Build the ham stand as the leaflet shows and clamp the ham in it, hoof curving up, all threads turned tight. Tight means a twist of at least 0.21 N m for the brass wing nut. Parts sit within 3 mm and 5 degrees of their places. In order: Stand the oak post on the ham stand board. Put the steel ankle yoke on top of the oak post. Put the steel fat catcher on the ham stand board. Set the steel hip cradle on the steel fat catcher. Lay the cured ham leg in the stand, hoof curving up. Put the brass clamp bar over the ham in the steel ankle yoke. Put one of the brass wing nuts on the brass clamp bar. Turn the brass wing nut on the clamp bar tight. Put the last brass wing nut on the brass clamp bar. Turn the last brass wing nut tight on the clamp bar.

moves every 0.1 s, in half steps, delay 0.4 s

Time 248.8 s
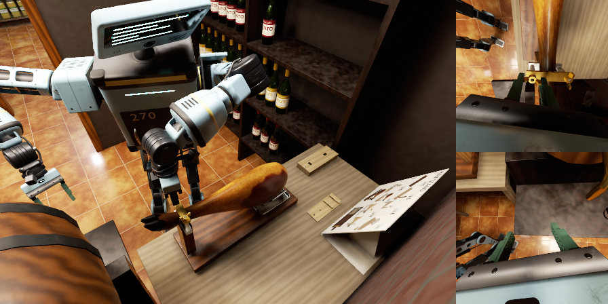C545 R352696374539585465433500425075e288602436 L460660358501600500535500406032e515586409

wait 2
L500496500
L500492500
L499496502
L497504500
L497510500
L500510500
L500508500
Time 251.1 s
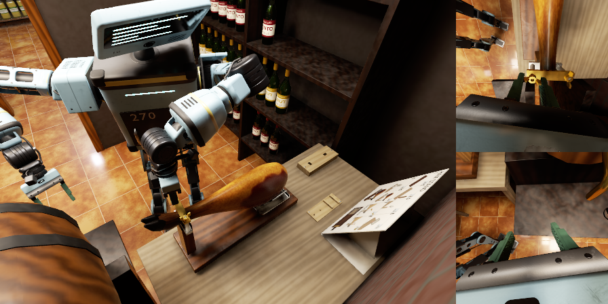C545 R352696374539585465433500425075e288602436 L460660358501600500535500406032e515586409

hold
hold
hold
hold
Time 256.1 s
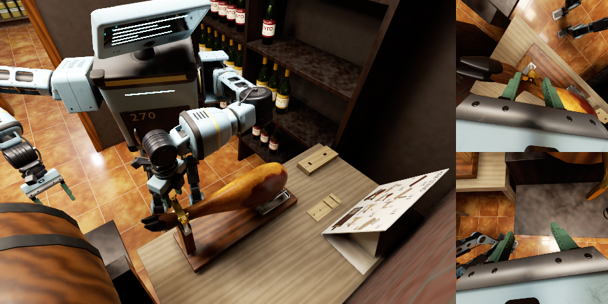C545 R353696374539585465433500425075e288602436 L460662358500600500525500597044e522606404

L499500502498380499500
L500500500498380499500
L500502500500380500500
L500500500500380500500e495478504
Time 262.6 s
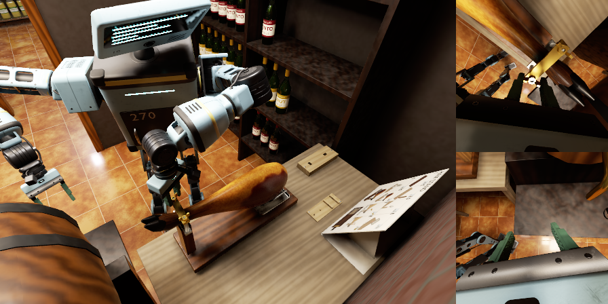C545 R352696374539585465433500425075e288602436 L459661358500600499451499413032e518593407

L500500500500618500500e506520495
L500500500500618500500
L500500500502620501500
L500500500502620501500
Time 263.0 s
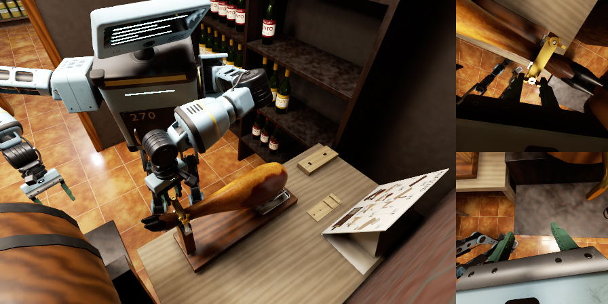C545 R352696374539585465433500425075e288602436 L459661358500600500417500445032e520596406

L500500500500620500500e504512498
L500500500500620500500
L500500500502620501500
L500500500502620501500
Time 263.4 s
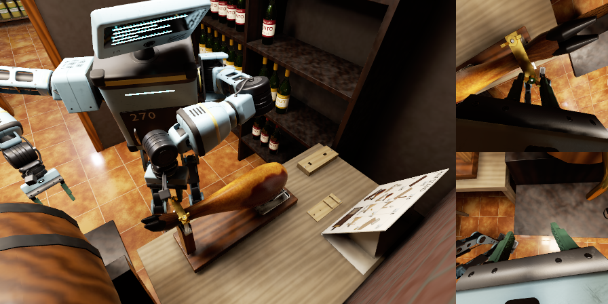C545 R352696374539585465433500425075e288602436 L460662358500600500405500530032e521601405

L500500500499620502500
L500500500499620502500e503510500
L500500500500620500500
L500500500500594500500
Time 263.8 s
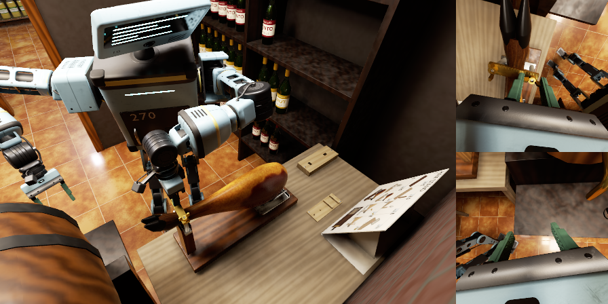C545 R352696374539585465433500425075e288602436 L460662358500600501464499593032e522604404

L500500500500546500500
hold
hold
hold
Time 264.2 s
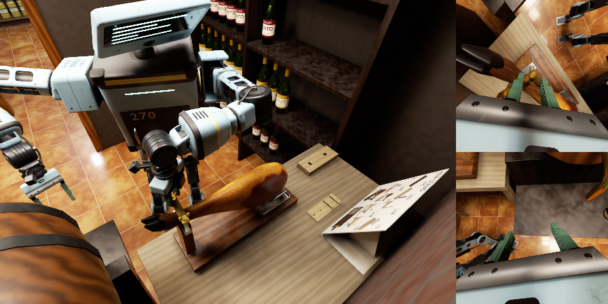C545 R352696374539585465433500425075e288602436 L460662358500600501544499590032e522607404

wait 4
L500500500500500500512
hold
hold
hold
L500502500499474502500
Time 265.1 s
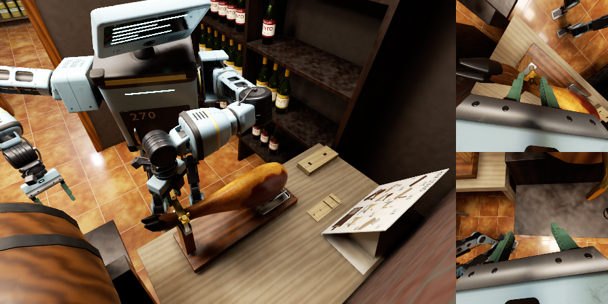C545 R352696374539585465433500425075e288602436 L460662358500600501549499587034e522607404

L500502500500426500500
L500500500498392499500
L500498500498382499500e498480503
L499500502500380500500
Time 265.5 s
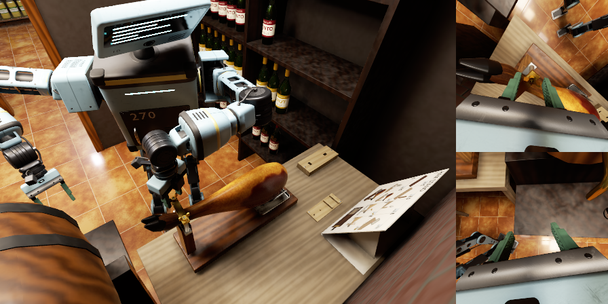C545 R352696374539585465433500425075e288602436 L459662358500600501547499588044e522607404

L500500500500380500500
L500500500498380499500
L500500500498380499500e497478505
L499500502498380499500
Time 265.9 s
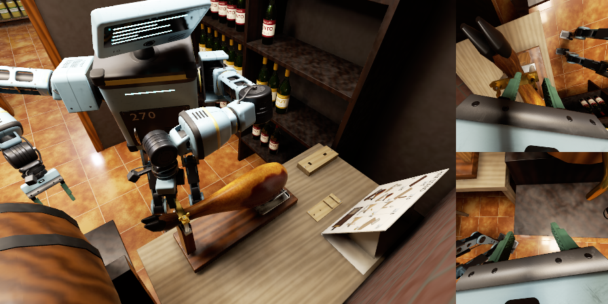C545 R352696374539585465433500425075e288602436 L460662358500600500471500596044e522604404

L500500500500380500500
L500500500500380500500
L500500500500380500500e492478504
L500500500498380499500
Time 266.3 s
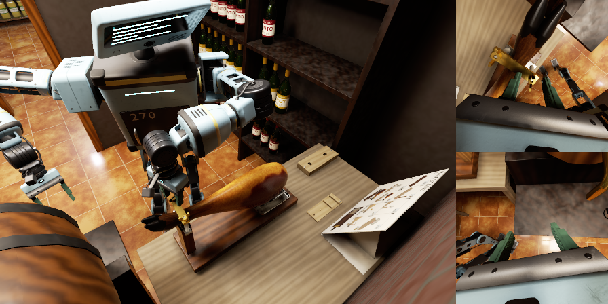C545 R352696374539585465433500425075e288602436 L460662358500600500407500537044e521600405

L499500502500380497500
L500500500500408500500
L500500500500456500500
L503500500500488500460
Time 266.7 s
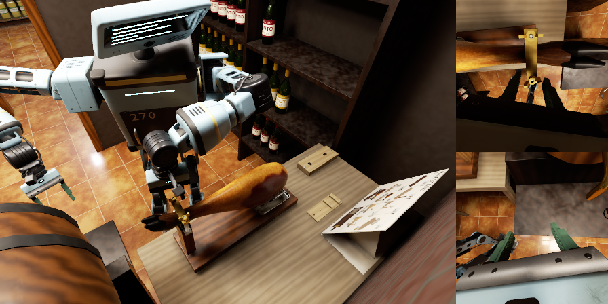C545 R352696374539585465433500425075e288602436 L460662358500600500414499450044e520595406

L500500500500500500460
L500500500500500500460
hold
L499500502500528500500
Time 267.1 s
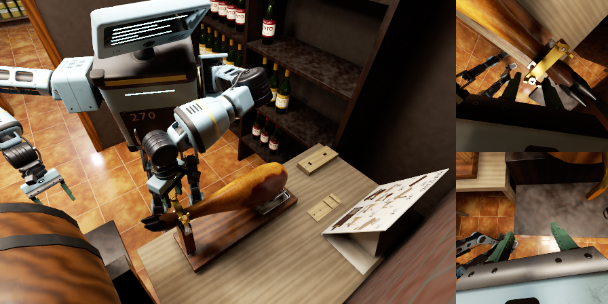C545 R352696374539585465433500425075e288602436 L459662358500600500451500413044e519594406

L499500502500576500500
L500500500502608501500e507514497
L500500500502618501500
L500500500500620500500
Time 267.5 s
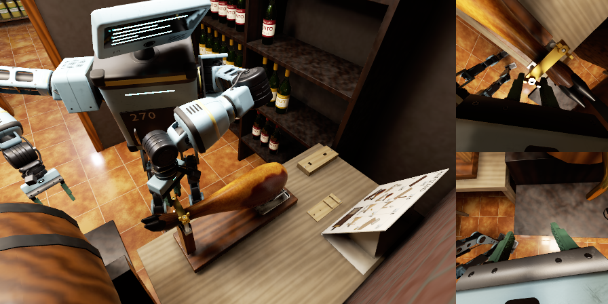C545 R352696374539585465433500425075e288602436 L460662358500600500449500414032e519594406

L500500500499620502500
L500500500500620503500
L500500500502620501500
L500498500502620501500
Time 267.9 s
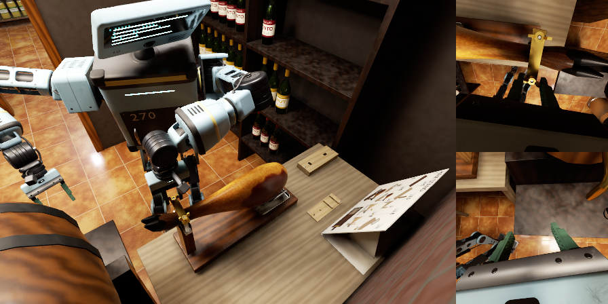C545 R352696374539585465433500425075e288602436 L460662358500600500403500475032e520598405

L500498500502620501500e504512498
L500498500502620501500
L499498502502620501500
L500498500502620501500
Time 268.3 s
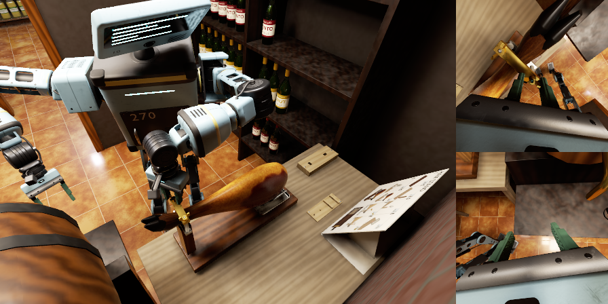C545 R352696374539585465433500425075e288602436 L460662358500600500420500560032e522603404

L500498500502620501500e501510498
L500498500500592500500
L500498500500546500500
hold
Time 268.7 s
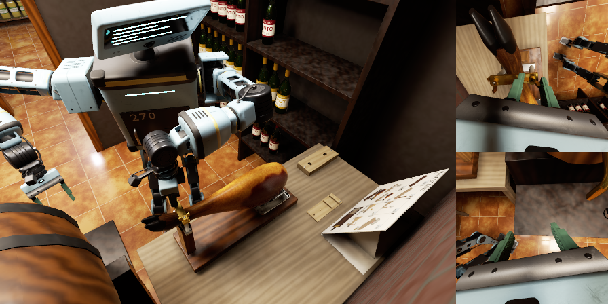C545 R353696374539585465433500425075e288602436 L460662358500600500497500600032e522606404

hold
hold
hold
hold
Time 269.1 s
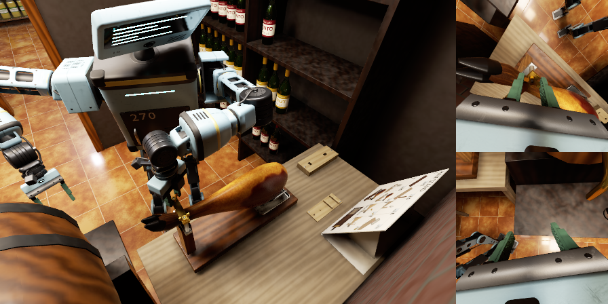C545 R352696374539585465433500425075e288602436 L460662358500600501549499587032e522607404

L500496500
hold
hold
L500496500500500500512
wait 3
L500502500500472500500
L500502500500426500500
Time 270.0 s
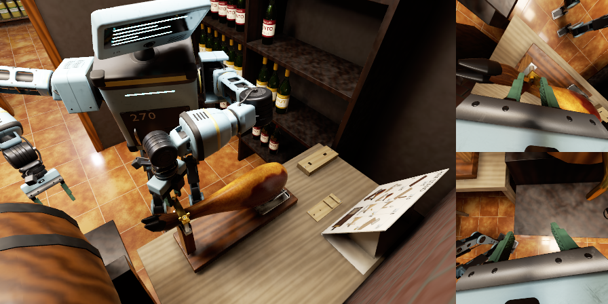C545 R352696374539585465433500425075e288602436 L460662358500600500549500587040e522607404

L499500502500392500500
L499500502498382499500e495480504
L500500500498380499500
L500500500498380499500
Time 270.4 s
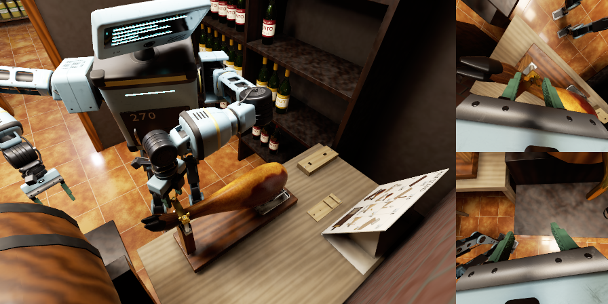C545 R352696374539585465433500425075e288602436 L460662358500600500535500594044e522606404

L500504500500380500500
L500498500500380500500
L500498500498380499500e497478505
L500500500498382499500
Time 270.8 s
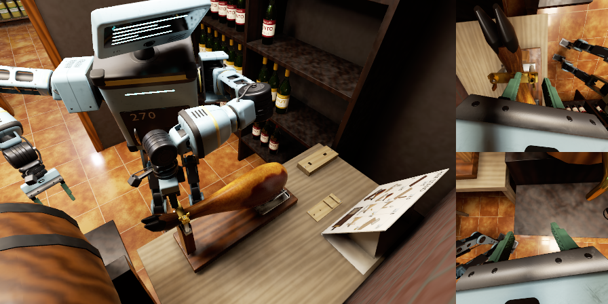C545 R352696374539585465433500425075e288602436 L460662358500600500450500587044e522603404

L500500500498380499500
L500500500500380500500e491474506
L500500500500380500500
L499498502498380499500
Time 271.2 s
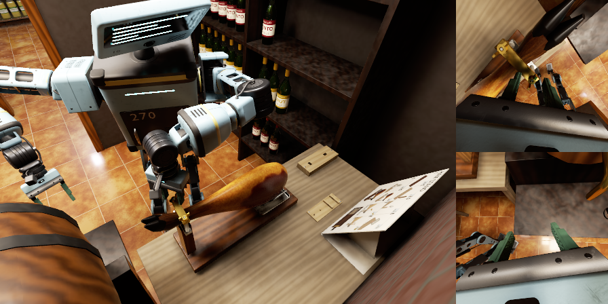C545 R352696374539585465433500425075e288602436 L460662358500600500401500515044e521599405

L499500502498408499500
L500500500500454500500
L501500498502488501460
L500500500500500500460
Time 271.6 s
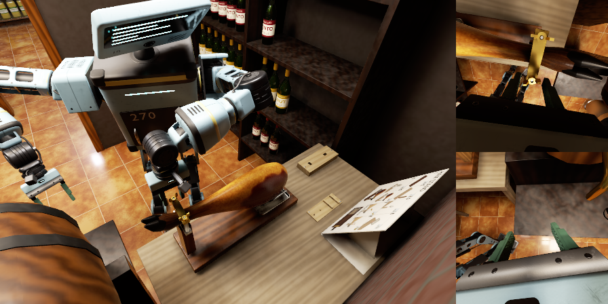C545 R352696374539585465433500425075e288602436 L460662358500600500427500432044e519594406

L500500500500502500460
L500500500500500500490
L500500500500526500490
L500500500500576500490
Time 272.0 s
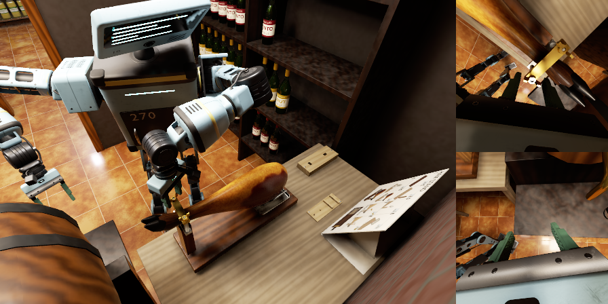C545 R352696374539585465433500425075e288602436 L460662358500600500451499413032e519593407

L500500500500608500500
L500500500500618500500
L500500500500620500500
L500500500502620501500e505516496
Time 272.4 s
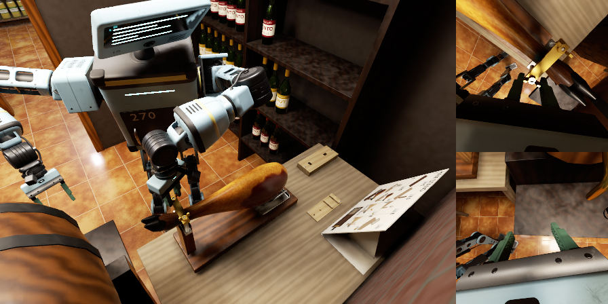C545 R352696374539585465433500425075e288602436 L460662358500600500438500421032e519595406

L500500500502620501500
L500500500500620500500
L498500499499620502500
L498500499502620501500
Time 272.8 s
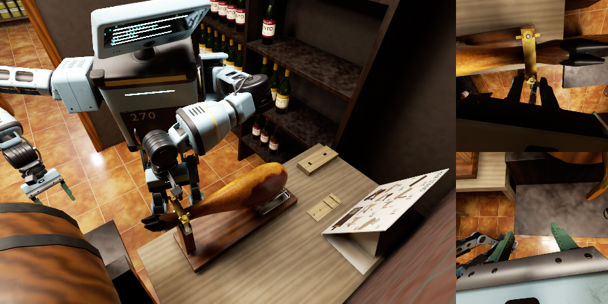C545 R352696374539585465433500425075e288602436 L460662358500600500400500497032e521599405

L498500499502620501500e501512498
L500498500500620503500
L500498500500620503500
L500498500500620500500
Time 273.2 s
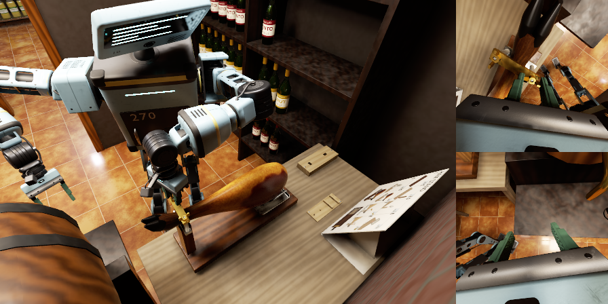C545 R353696374539585465433500425075e288602436 L460662358500600500436500576032e522604404

L500498500500594500500
L500498500500546500500
hold
hold
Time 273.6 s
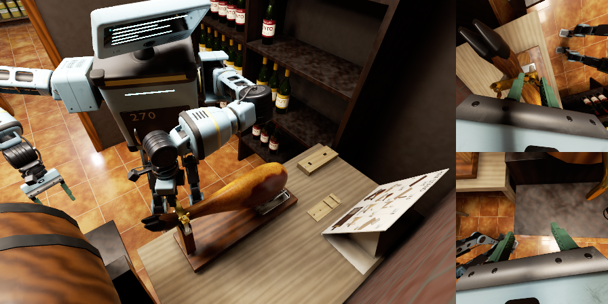C545 R352696374539585465433500425075e288602436 L460662358500600501520499598032e522607404

L500498500500500500512
hold
hold
hold
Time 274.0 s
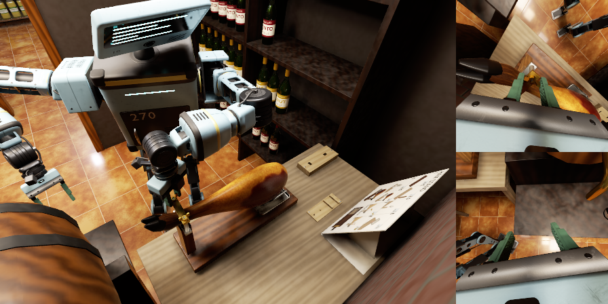C545 R352696374539585465433500425075e288602436 L460662358500600501549499587032e522608403

L500502500500492500500
L500500500500450500500e500490503
L500500500498404499500
L500500500498384499500
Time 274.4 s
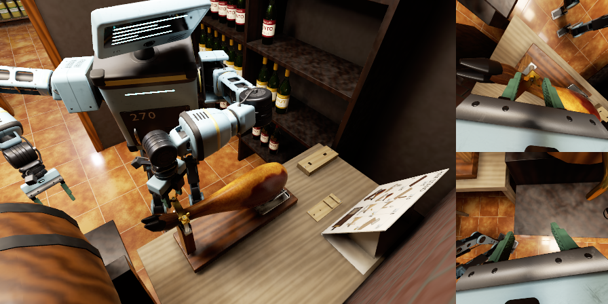C545 R352696374539585465433500425075e288602436 L460662358500600501549499587044e522608403

L499502502500382500500
L500500500498380499500e499480504
L500500500498380499500
L499500502500380500500
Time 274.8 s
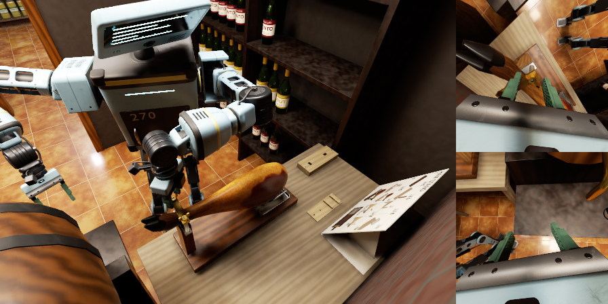C545 R352696374539585465433500425075e288602436 L460662358500600501493499600044e522605404

L500498500498380499500
L500500500498380499500e494478505
L500500500498380499500
L500500500500380500500
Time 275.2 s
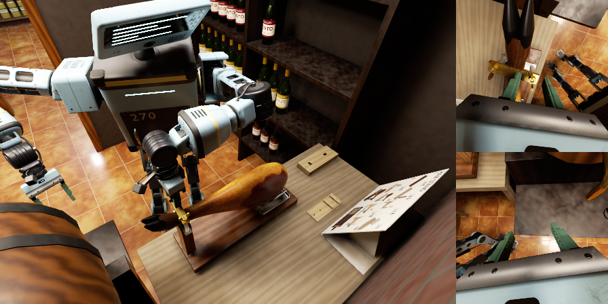C545 R352696374539585465433500425075e288602436 L459662358500600500424500565044e522602405

L500504500500380500500
L500498500498380499500e491474506
L499500502498390499500
L500500500500430500500
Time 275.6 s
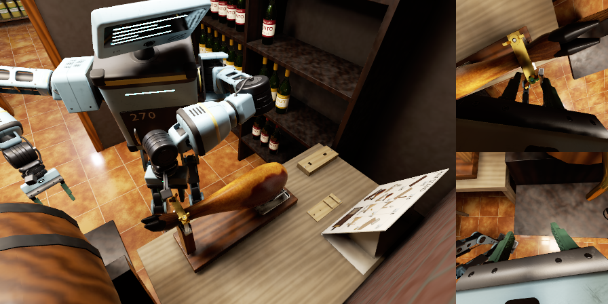C545 R352696374539585465433500425075e288602436 L460662358500600500402500481044e520598406

L500500500500474500460
L501498498500496500460
L500500500500502500462
hold
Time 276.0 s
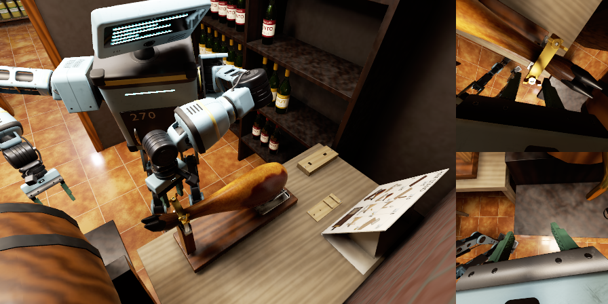C545 R352696374539585465433500425075e288602436 L459662358500600499447499415044e519594406

L502500501500508500500
L500500500500550500500
L500500500502594501500
L500500500502616501500
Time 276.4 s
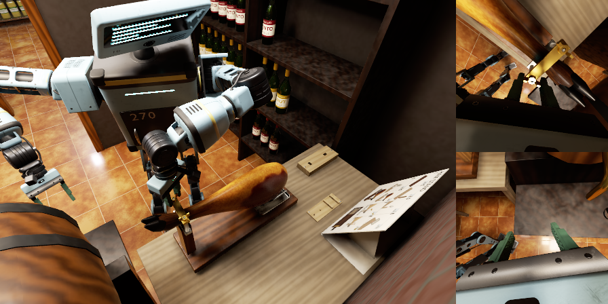C545 R352696374539585465433500425075e288602436 L459662358500600499451500413032e519594406

L500500500500620500500
L500500500500620500500e507514497
L500500500500620500500
L500500500502620501500
